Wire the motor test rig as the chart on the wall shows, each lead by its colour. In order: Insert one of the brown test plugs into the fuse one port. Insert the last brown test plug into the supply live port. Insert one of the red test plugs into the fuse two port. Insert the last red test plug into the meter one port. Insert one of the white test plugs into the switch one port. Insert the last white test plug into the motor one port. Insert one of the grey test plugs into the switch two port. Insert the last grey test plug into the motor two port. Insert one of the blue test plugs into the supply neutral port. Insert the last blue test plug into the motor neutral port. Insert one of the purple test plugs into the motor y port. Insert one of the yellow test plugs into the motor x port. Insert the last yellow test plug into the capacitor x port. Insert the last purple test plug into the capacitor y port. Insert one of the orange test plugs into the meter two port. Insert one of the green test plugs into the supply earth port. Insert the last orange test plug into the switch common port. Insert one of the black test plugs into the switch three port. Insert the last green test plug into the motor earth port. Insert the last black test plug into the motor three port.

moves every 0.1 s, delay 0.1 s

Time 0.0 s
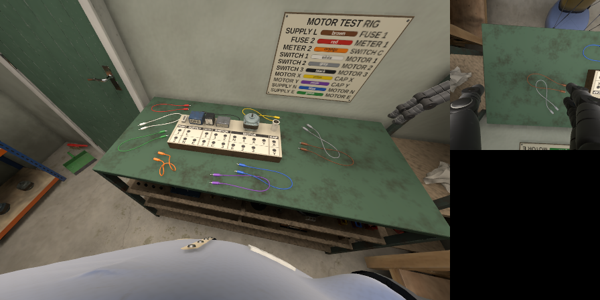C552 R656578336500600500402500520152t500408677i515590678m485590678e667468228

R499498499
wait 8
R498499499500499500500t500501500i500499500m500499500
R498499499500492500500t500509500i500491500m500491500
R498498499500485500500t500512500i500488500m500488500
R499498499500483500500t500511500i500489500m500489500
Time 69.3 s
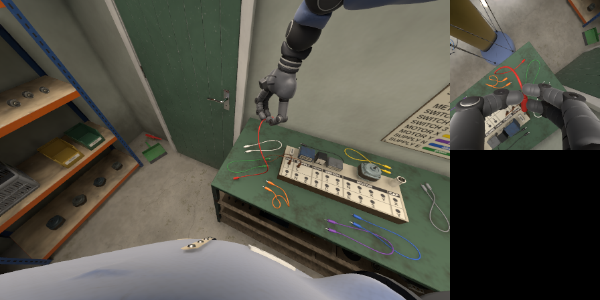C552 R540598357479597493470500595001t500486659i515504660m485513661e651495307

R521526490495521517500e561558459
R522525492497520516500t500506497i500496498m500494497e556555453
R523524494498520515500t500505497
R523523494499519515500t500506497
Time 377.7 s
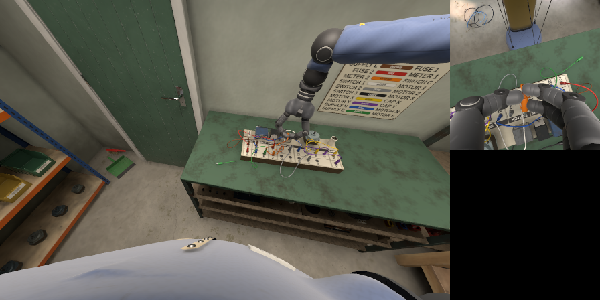C552 R573630369477593472424501565001t500486659i515504660m485514660e660520310

R515502503484541516500e545550459
R513502502488538517500e546551449
R511504500491535518500e544551441
R509506500494532519500e540550436
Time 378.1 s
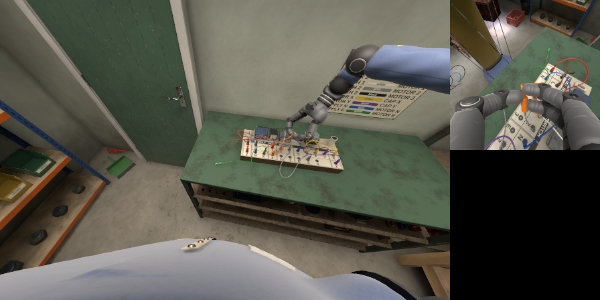C552 R578632371440577479473505596001t500486659i515504660m485514660e678540290

R509508500496531518500e534549432
R507510499498528518500e528544433
R505512498501526517500e522537434
R503512498502526516500
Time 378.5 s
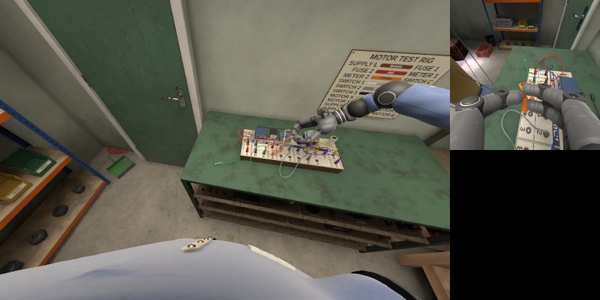C552 R581637372419558506514508599001t500486659i515504660m485514660e690558262

R502513497503525516500
R501515497505524516500
R500516497507524515500
R499516497507524514500
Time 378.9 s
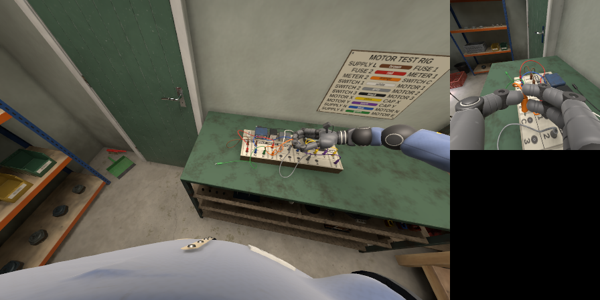C552 R583644372416538539546511588001t500486659i515504659m485514660e694569240

R498517498507523514500
R495523499508523513500
R494526500509523511500e495529498
R493526502508519509500
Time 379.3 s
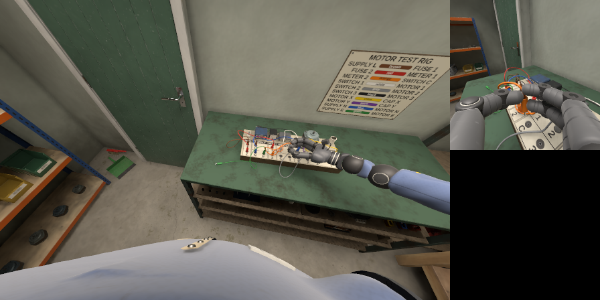C552 R583653373429518568570514570000t500486659i515504659m485514660e693579234

R492525505505511505500
R490521505503506502500
R492513504
R495506502
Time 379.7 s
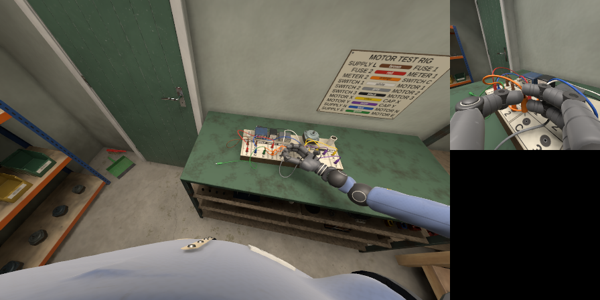C552 R580662375436511576577514563000t500486659i515504659m485513660e690589239

hold
Rm500495498
Rt500504498i500498499m500496499
Rt500503499i500499500m500497499
